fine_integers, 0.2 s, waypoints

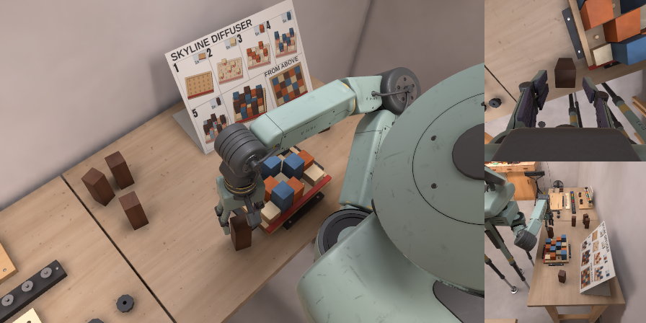R 449 77 990, 0 0 -100, -32 -95 0, 62. Base. Camera 134 318 1749, 46 -36 -81, -62 -79 0
44867,7732,98976,-30993,5021,-30,6236,0,0,0

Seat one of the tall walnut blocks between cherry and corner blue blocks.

44929,7719,96429,-30982,5030,-35,2955,1,56,-1
